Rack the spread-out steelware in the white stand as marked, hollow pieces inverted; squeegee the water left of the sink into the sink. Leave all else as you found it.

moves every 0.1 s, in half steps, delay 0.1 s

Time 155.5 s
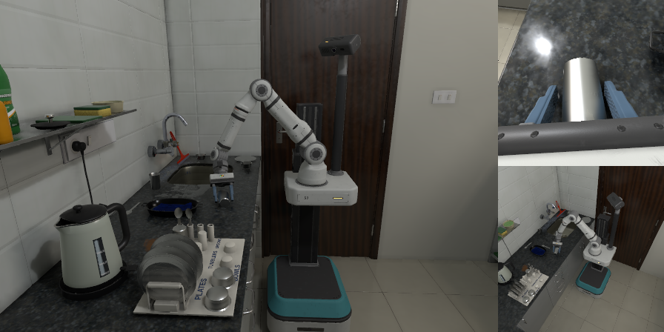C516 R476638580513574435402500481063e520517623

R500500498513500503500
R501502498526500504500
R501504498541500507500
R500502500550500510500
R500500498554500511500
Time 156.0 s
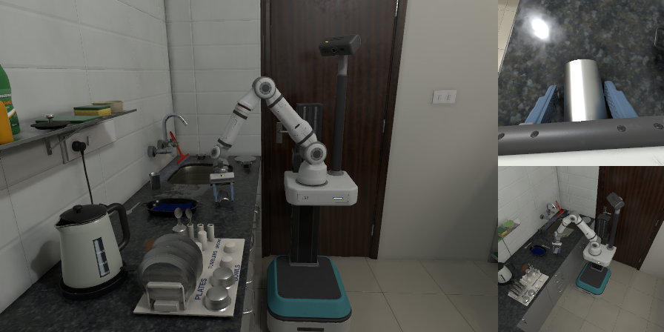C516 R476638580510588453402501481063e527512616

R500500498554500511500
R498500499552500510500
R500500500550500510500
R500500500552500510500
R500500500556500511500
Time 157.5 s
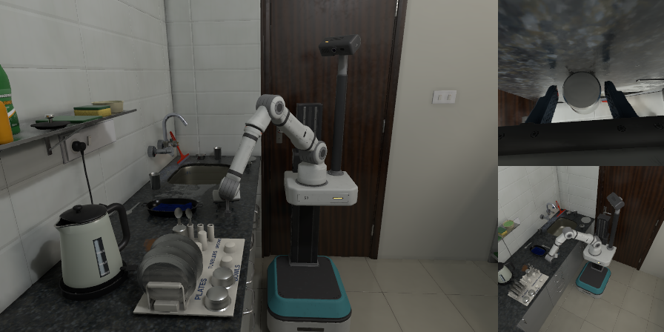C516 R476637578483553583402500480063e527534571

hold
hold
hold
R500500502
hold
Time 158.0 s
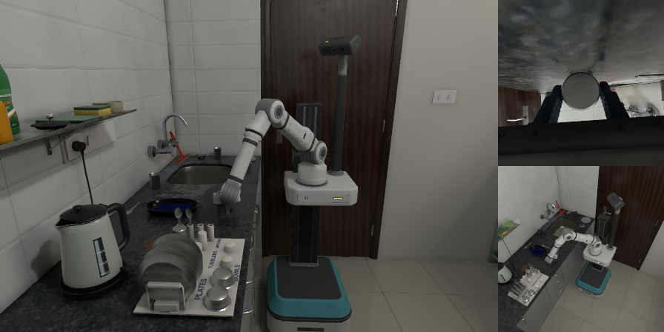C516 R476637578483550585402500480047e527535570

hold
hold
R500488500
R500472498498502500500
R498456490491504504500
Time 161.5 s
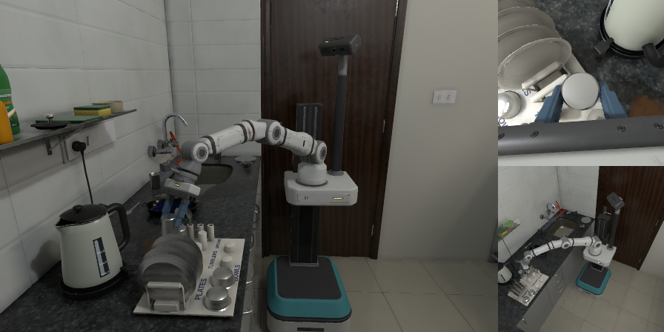C516 R445606462469584455417500556047e524553559

R502540501
R498556500
R500560500
R500554502
R500544502
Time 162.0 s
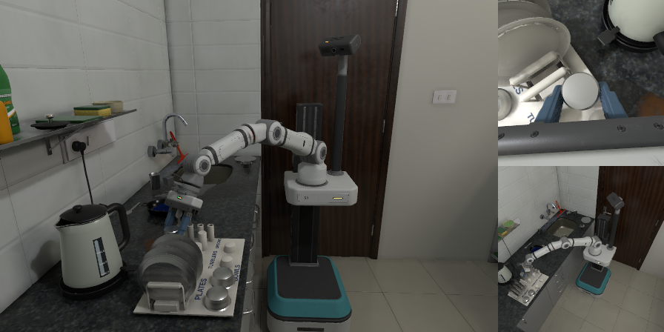C516 R446619462469584455417500556047e524555558

R500528500
R500516500
hold
R500502502
hold
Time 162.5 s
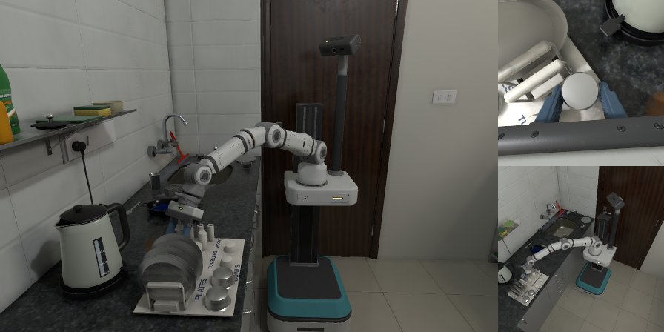C516 R446624462469583454417500556047e523557558

hold
R500502500502500500510
hold
hold
hold
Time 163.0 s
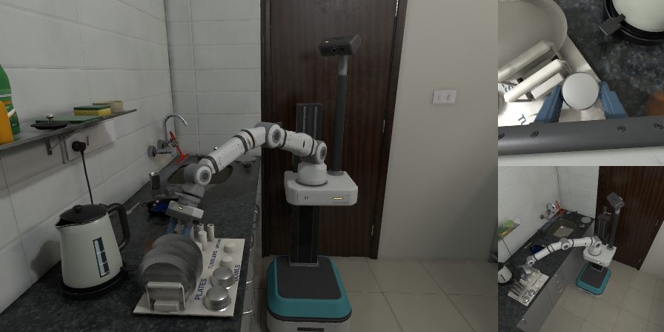C516 R446625462469584455417500556057e523557558

R503492503
R507482511
R509464520500498502500
R510446531504496501500
R505436546512492499500
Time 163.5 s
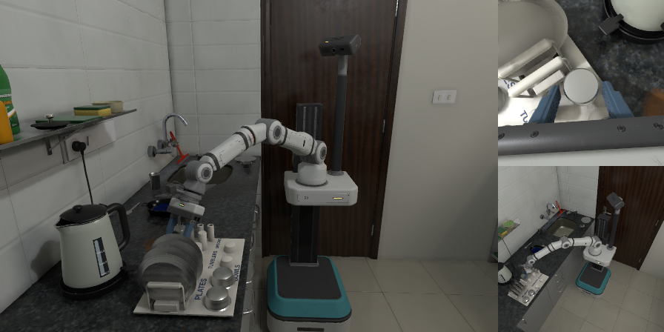C516 R447620465469584455417499555057e525549561

R493428564522486499500
R478428586531480501515
R464438607535476502500
R458452622535474500500
R454466631535476500500
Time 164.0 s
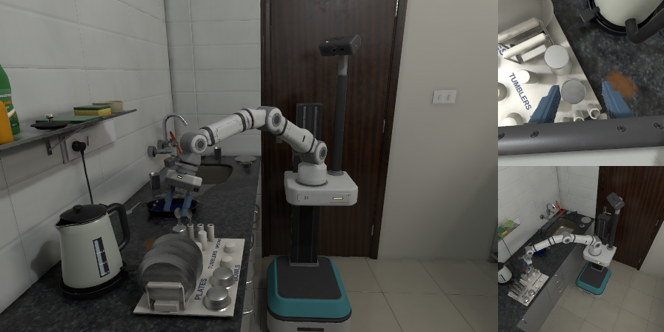C516 R443602487475592472409487539062e523541570

R450476634535478500500
R451486636533478500500
R451494636531478501500
R451500637531480501500
R451506636531480501500
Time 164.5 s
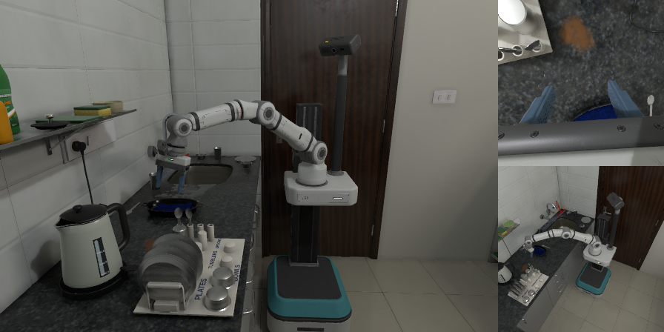C516 R430598522478597495403479514072e517536581

R450510634529480499500
R452514633529482499500
R452516631529482501500
R452520631529482501500
R450522632527480502500
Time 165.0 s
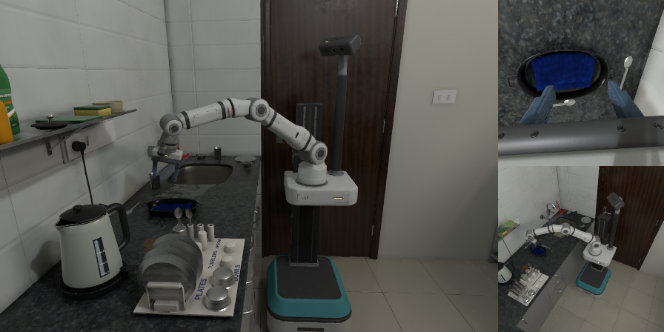C516 R416601558477596516403478491072e511535592

R450526632529480501500
R451526629529480501500
R453528627531480501500
R451528629531480501500
R451532627533478500500
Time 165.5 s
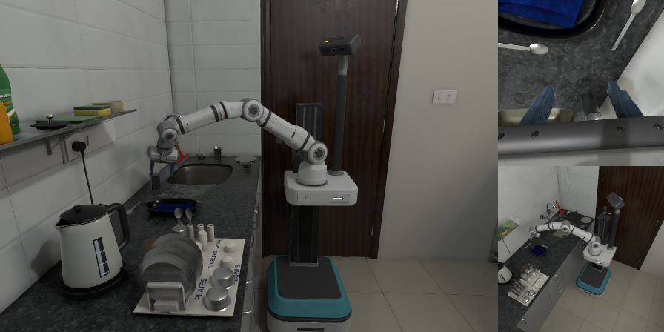C516 R403608593472589536407483467072e505538602

R450536625535476502500
R456532614535474502500
R462528596535476502500
R471520569529480501500
R481514542519486502500
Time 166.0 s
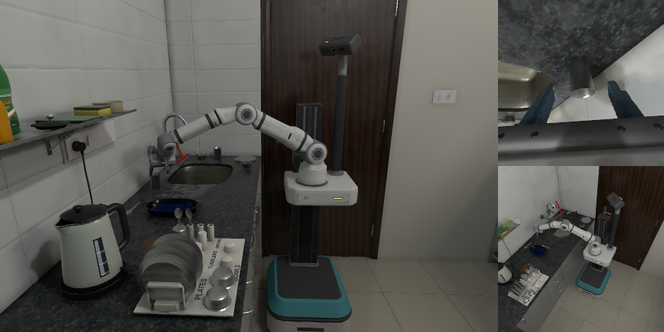C516 R391616623461574555417497445072e500543610

R492506518511492502500
R498502507
hold
hold
hold
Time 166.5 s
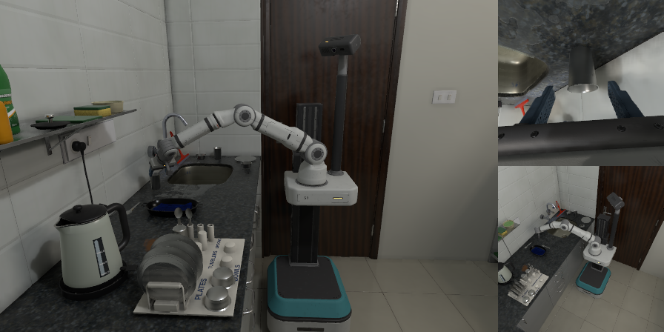C516 R390618627458570557420501441072e499544611

R490514509
R479530522498502500500
R468548537
R465554543
R469552541
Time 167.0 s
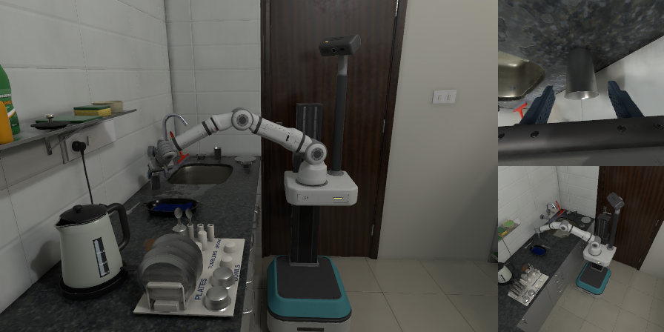C516 R385625632459571557419500441072e494553614

R476542535
R485528522
R491516515
R495506505
hold
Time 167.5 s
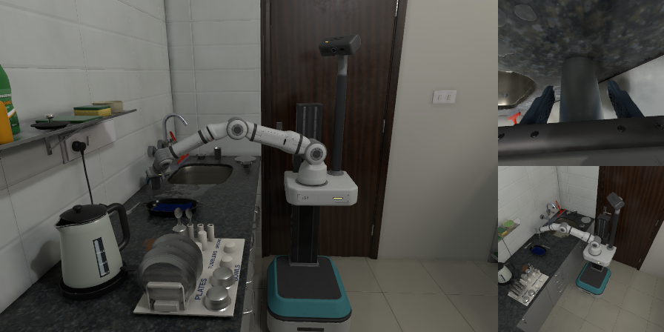C516 R380634639459571557419500441072e491561617

hold
R500498500500500500475
hold
R500500500
hold
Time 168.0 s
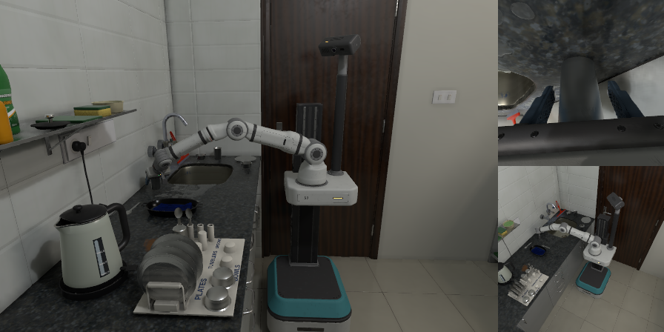C516 R379633639459571557419500441072e491561617

hold
hold
hold
hold
hold
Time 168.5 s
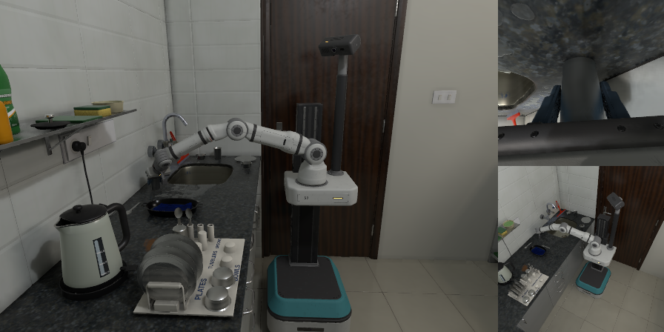C516 R379634639459571557419500441051e491561617

hold
R502490500
R503480497498500500500
R512474491491500496500
R527476483481502488500
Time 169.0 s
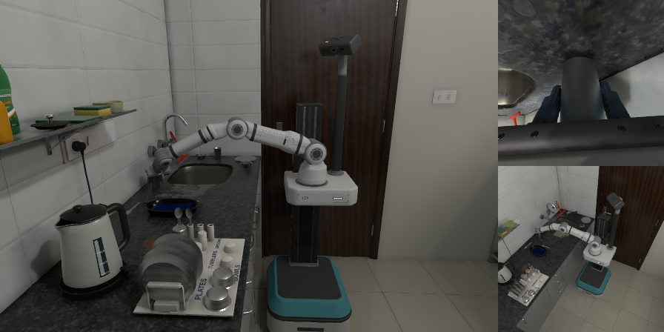C516 R380631638459572556419499441051e492558617

R554478466469504481500
R578482448459504475500
R599486435454504472500
R610490428454506472500
R613496425456506472500
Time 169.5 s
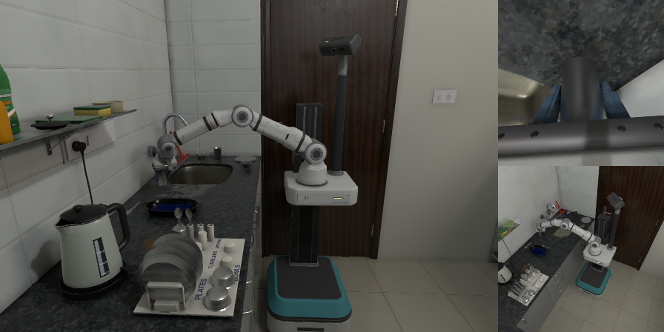C516 R399627626476592530417497445051e501539619

R615500424458504473500
R615504424459504475500
R615506424459504475500
R613510425461504475500
R613514425461504475500
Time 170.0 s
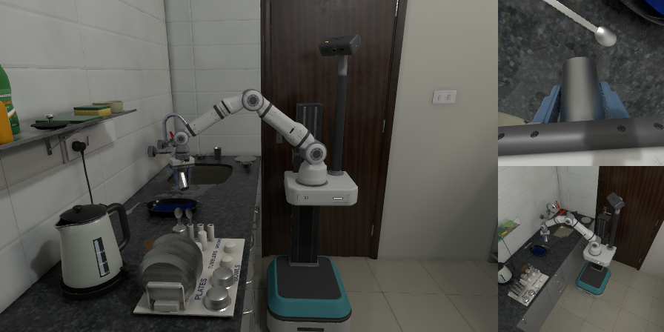C516 R429627606499600494414496449051e512524620

R613516425459504475500
R612520425456504474500
R604524429454504472500
R596528437454504472500
R571524454461504476500
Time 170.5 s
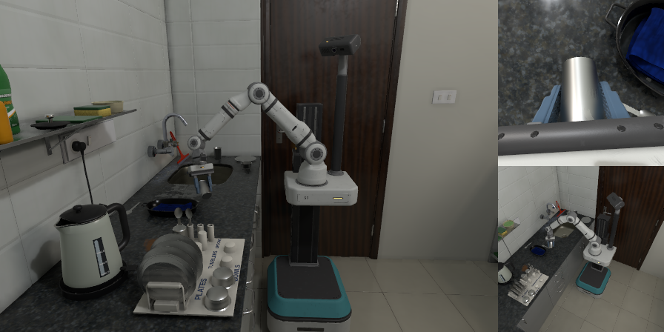C516 R458632587520588457411498454051e516520621

R548522470471504480500
R527520483481502488500
R512518491490500494500
R505514497
R502510500
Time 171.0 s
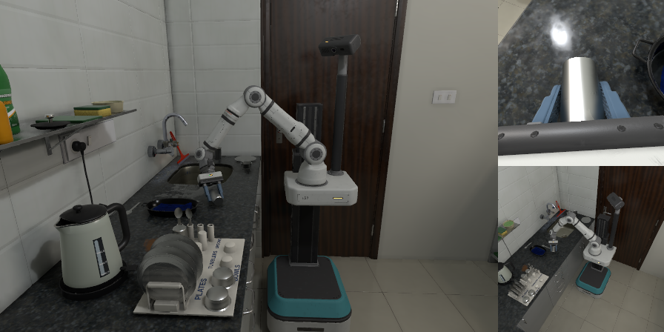C516 R467638581529575441410500456051e512525622

hold
R500502500500500500500
hold
hold
R500500500
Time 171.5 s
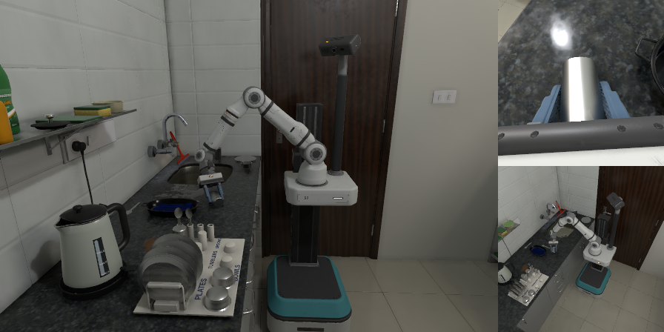C516 R467638581529575441410500456051e511525622

hold
hold
hold
R500500500500500500512
hold
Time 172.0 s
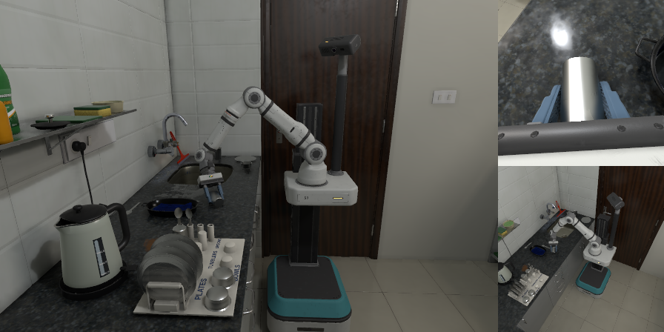C516 R467638581529575441410500456051e511525622

hold
hold
R500500500502500501500
R500502500509500504500
R502504500519500510500
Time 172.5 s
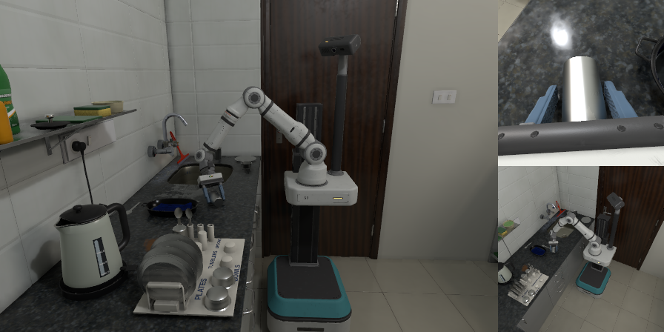C516 R467638581528576442410500456063e512524621

R501504498532500515500
R500502498544500520500
R500500498549500525500
R500500500552500526500
R500500500552500526500
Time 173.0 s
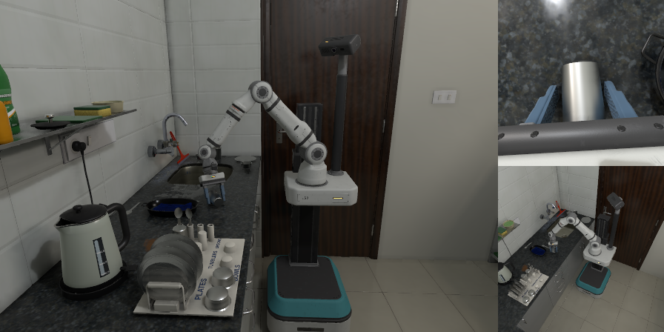C516 R467639581514595472410500456063e523516612

R500500498551500525500
R500498498551500525500
R500498500551500525500
R500498500552500526500
R500498500552502526500
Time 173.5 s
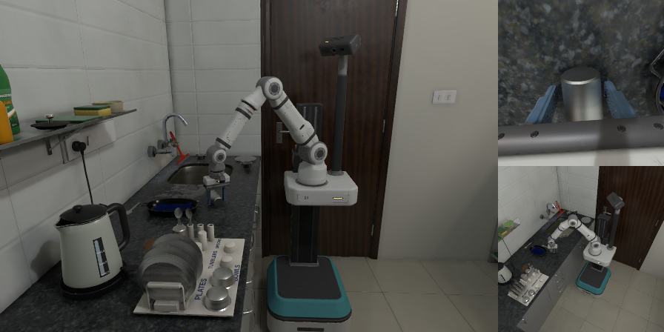C516 R467639581491598519410500455063e530515598

R498498499554502526500
R498496499554500526500
R500494498552500526500
R500492500550500527500
R500494500547500524500
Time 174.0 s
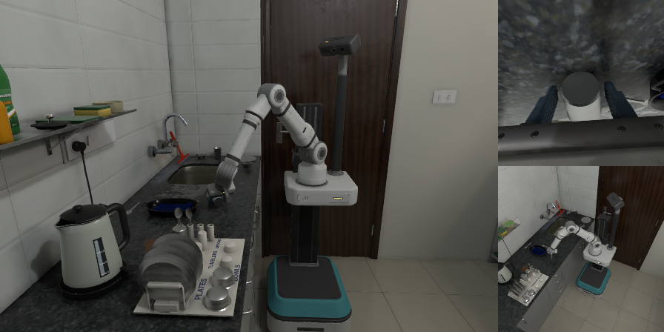C516 R467638580470573561410499456063e530524580

R500496498540500519500
R500496498526500512500
R502498500514500507481
R500498502507500502500
hold
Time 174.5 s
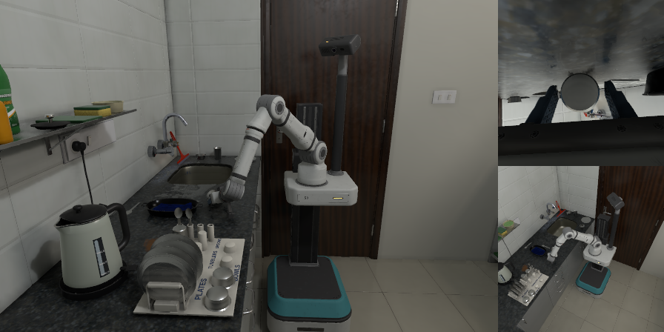C516 R467637580461550577410499456063e528532572

hold
hold
hold
hold
hold
